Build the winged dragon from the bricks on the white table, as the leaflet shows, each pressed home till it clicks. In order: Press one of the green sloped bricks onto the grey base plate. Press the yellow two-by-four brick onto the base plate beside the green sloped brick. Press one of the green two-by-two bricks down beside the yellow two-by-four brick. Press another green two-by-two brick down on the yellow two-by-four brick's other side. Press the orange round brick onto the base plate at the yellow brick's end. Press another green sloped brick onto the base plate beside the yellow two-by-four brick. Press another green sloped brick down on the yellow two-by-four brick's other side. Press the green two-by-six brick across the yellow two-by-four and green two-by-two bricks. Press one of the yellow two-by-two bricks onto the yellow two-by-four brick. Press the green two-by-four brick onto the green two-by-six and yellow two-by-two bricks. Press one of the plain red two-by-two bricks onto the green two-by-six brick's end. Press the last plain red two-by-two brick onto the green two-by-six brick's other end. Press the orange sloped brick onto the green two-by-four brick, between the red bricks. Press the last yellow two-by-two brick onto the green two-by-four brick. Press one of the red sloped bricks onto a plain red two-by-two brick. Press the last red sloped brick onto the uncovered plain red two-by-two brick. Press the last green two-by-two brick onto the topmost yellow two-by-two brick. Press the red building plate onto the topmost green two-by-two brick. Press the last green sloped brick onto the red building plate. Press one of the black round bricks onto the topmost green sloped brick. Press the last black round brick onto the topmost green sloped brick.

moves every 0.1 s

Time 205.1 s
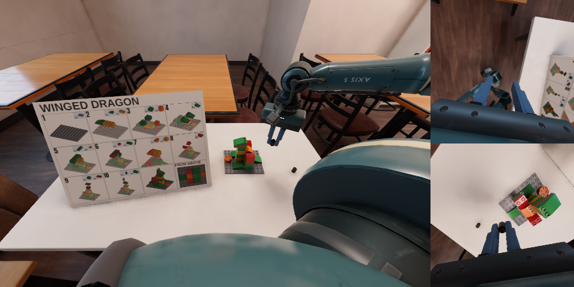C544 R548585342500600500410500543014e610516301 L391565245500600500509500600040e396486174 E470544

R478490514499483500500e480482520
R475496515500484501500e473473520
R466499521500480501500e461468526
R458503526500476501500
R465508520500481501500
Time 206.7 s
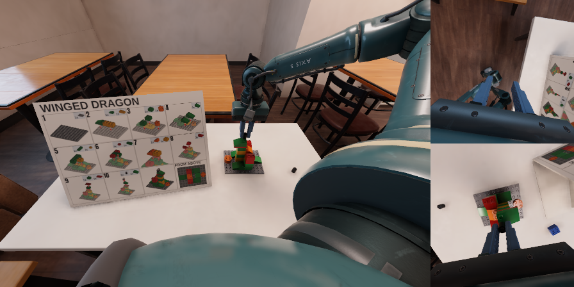C544 R527589355500600500400500501014e585503319 L391565245500600500509500600040e396486175 E470544

R500503500
R500506500
R500508500
R500509500
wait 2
R500504500
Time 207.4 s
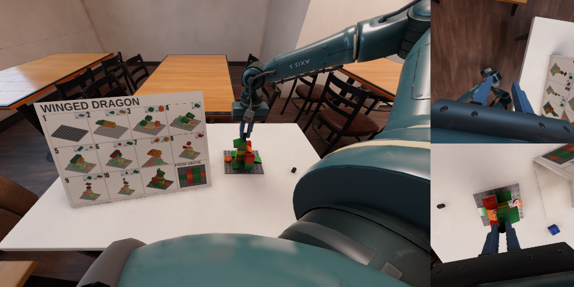C543 R527589355501600500400501501014e585503320 L391566245500600500509500600040e396486175 E470544

R500499500500500500500
R500498500
R500497499
hold
R500500500
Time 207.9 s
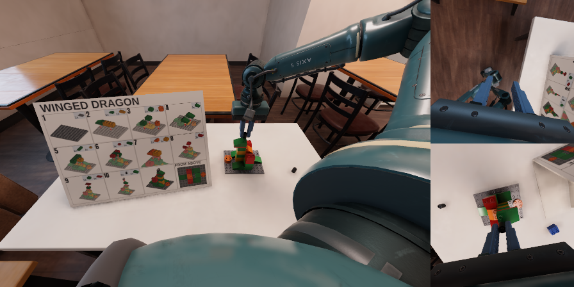C544 R527588355501600500400501501014e585502319 L391565245500600500509500600040e396486175 E470544

R500502500
R500503500
R500503500
R500503500
R500505500
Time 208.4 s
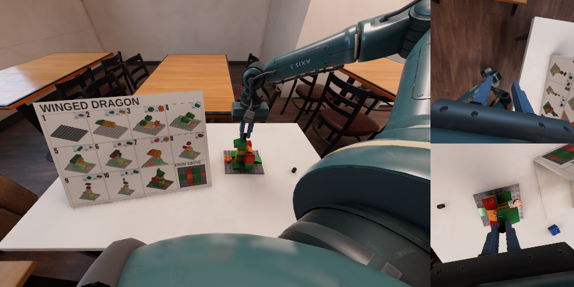C544 R527589355501600500400501501014e585503319 L391565245500600500509500600040e396486175 E470544

R500507500
R500506500
R500505500
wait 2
R500503500
R500501500500500500510
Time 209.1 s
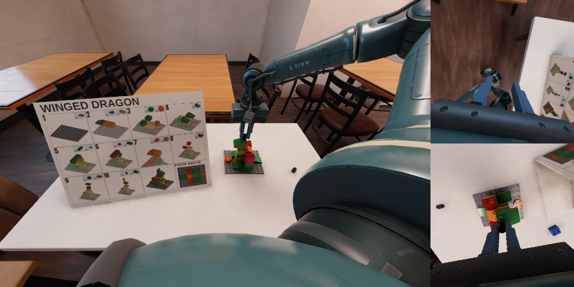C544 R527590355501600500400501501015e585503319 L391565245500600500509500600040e396486175 E470544

R500500500500500500504
R500499501500500500505
hold
R500497500
R500489500
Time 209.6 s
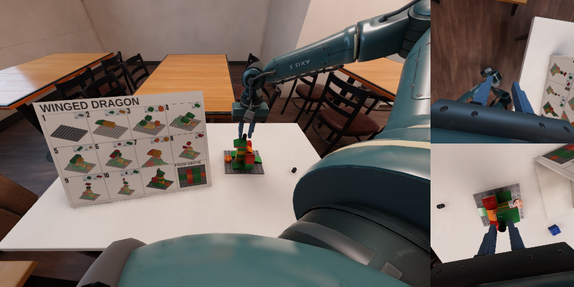C544 R527589355501600500400501501024e585503319 L391565245500600500509500600040e396486175 E470544

R501479499500500500514
R508469497
R518465495e525502481
R534483490
R546505487
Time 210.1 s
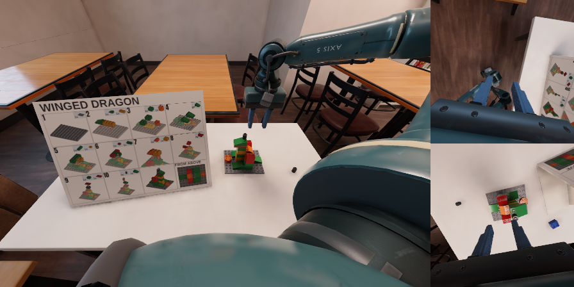C544 R538576352500600500400500501038e596504311 L391565245500600500509500600040e397486175 E470544

R540517488
R529518491
R523518493e520531487
R522519493e514511485
R524521492e508487482
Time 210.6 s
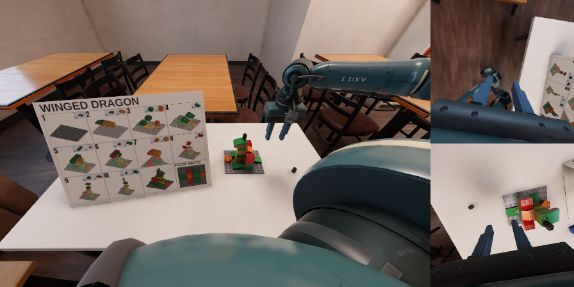C544 R553586347500600500400500501038e610520301 L391565245500600500509500600040e396486174 E470544

R528523492
R536530489
R543538487
R544542487
R540541488
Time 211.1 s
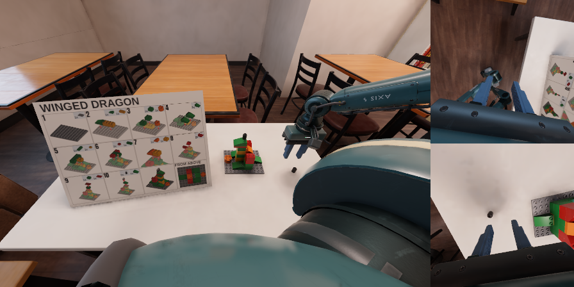C544 R574605341501600500400501500038e612509292 L391565245500600500509500600040e396486175 E470544

R529534491
R516524495
R506513498
R502504499
hold
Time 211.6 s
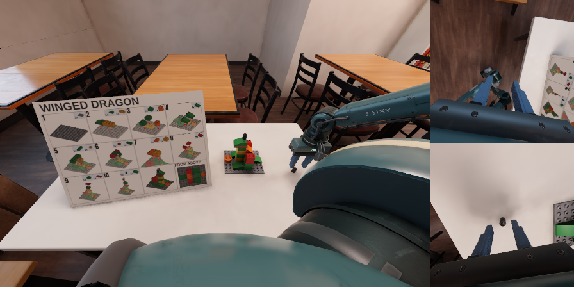C544 R580614339501600500400501500038e612510292 L391565245500600500509500600040e396486175 E470544

hold
R500512501
R500522501
R500521500
R500511500
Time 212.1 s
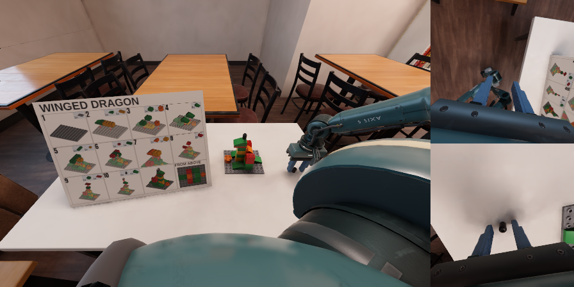C544 R580621339501600500400501500038e612514295 L391565245500600500509500600040e396486174 E470544

R500504500
hold
hold
R500500499500500500462
hold
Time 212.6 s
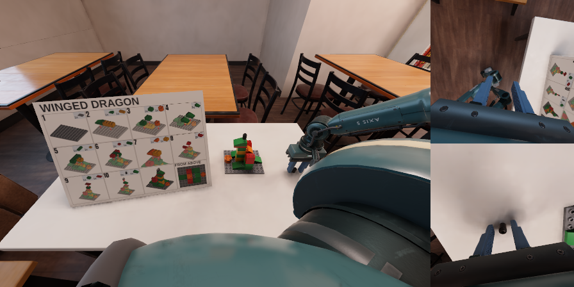C544 R580622339501600500400501500030e612515296 L391565245500600500509500600040e396486175 E470544

hold
hold
hold
hold
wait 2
R500491500
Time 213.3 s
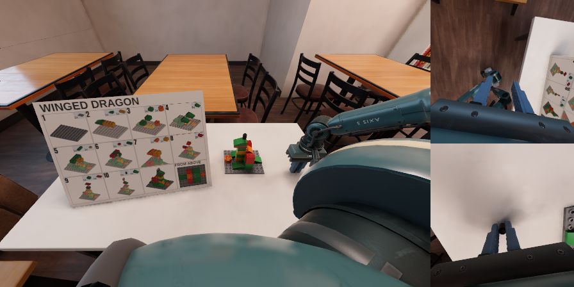C544 R580622339501600500400501500014e612515296 L391565245500600500509500600040e396486175 E470544

R500479500
R498463501
R495451502
R487445502
R478445504
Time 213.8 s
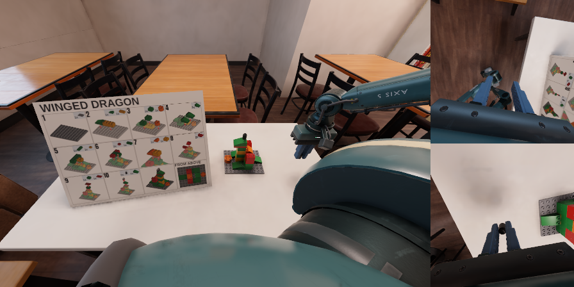C544 R576598340501600500400501500014e611503288 L391565245500600500509500600040e396486175 E470544

R468450506
R458458508
R453470510
R452479510
R453486510
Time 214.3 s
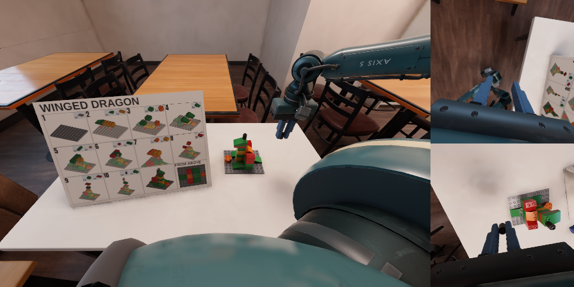C544 R553579344501600500400501500014e608505295 L391565245500600500509500600040e396486175 E470544

R456490510e478495531
R455494510e466477528
R450500510e456473530
R453508509e458481527
R470514506
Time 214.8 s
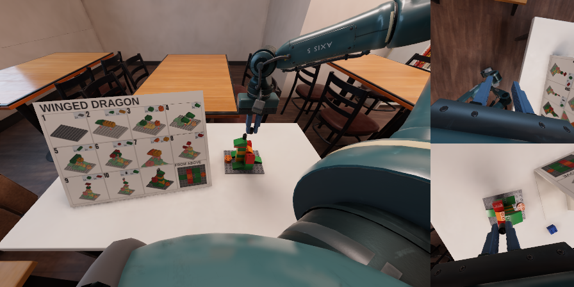C544 R529579349502600500400502500014e589497312 L391565245500600500509500600040e397486175 E470544

R487514503
R497508502
hold
hold
hold
R500506500
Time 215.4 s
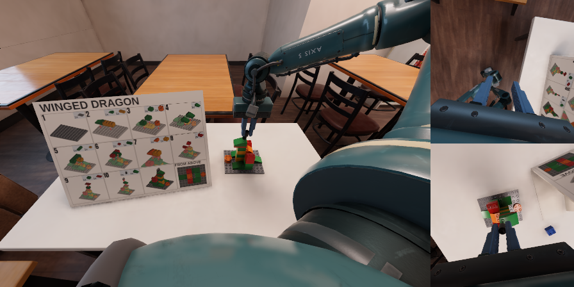C544 R527582350501600500400501501014e586497314 L391565245500600500509500600040e397486175 E470544

R500512500
R500514501
R500511502
R500507502
R500504501
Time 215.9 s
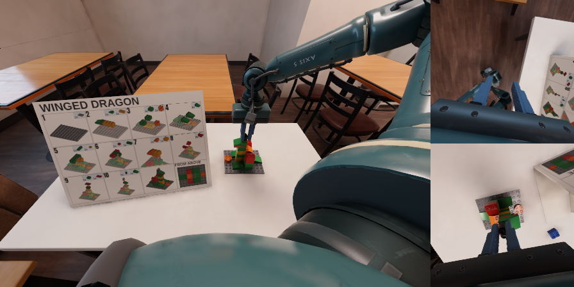C544 R527588350501600500400501501014e584498317 L391565245500600500509500600040e396486174 E470544

R500503500
R500504499
R500506499
R500507500
hold
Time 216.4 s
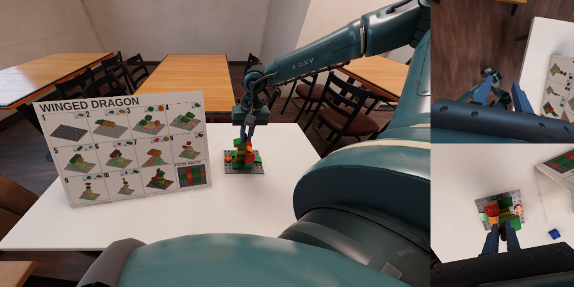C544 R527590350501600500400501501014e584499317 L391565245500600500509500600040e396486175 E470544

hold
hold
R500502500500500500500
R500500500500500500510
R500500500500500500504
R500500500500500500508
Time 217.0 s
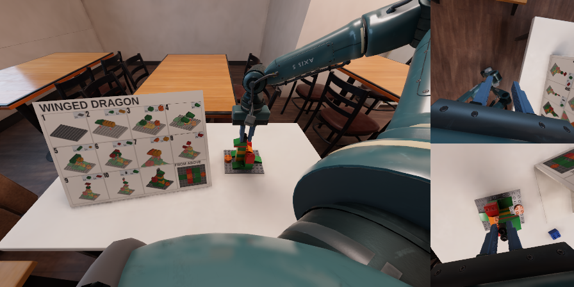C544 R527589350501600500400501501019e584498317 L391565245500600500509500600040e397486174 E470544

R500499500
R500496501
R500489500
R501480497500500500540
R507469487500500500540
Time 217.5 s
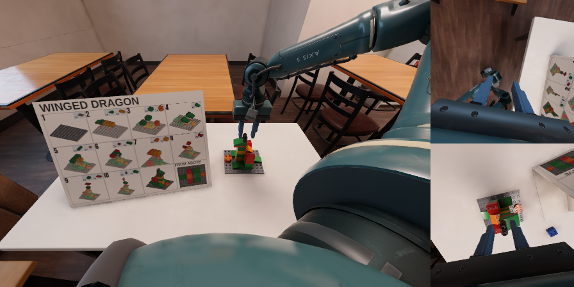C544 R528583349501600500400501501038e585497315 L391565245500600500509500600040e397486174 E470544

R515463475500500500540
R522468462500500500538
R525477456e545521468
R519490467e535529481
R510501483e518523494
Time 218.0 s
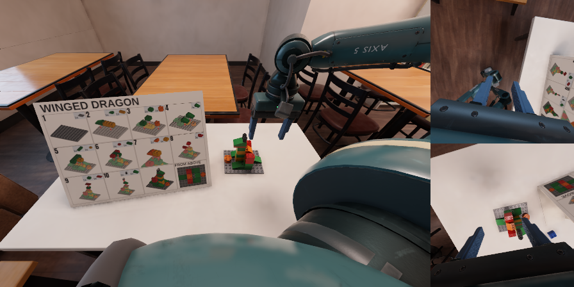C543 R537571333500600501400500501078e604504301 L391565245500600500509500600040e396486175 E470544

R504505493
R501502498
hold
hold
hold
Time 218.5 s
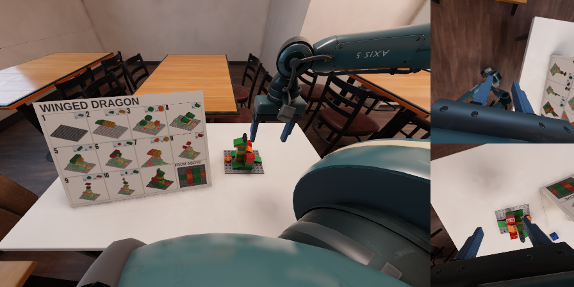C544 R538572331501600500400501501080e606506300 L391565245500600500509500600040e396486175 E470544

hold
hold
hold
hold
hold
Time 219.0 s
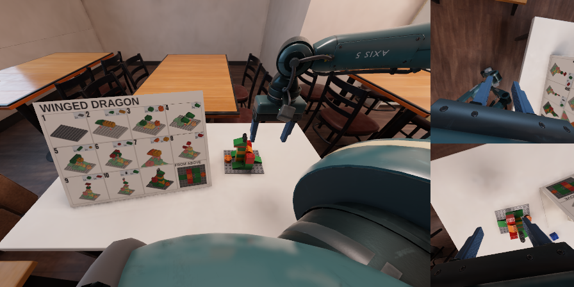C544 R538572331501600500400501501080e606506300 L391565245500600500509500600040e396486175 E470544

done
